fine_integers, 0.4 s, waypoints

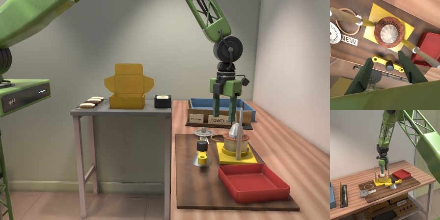R 913 8 983, 0 0 -100, 58 -81 0, 66. Base. Camera 734 -918 1237, -4 97 -24, 100 4 0
91324,764,98282,-29906,-9564,-22,6594,0,0,0

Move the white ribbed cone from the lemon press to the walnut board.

96458,1351,98236,-29518,-10714,-43,6594,1,-12,0
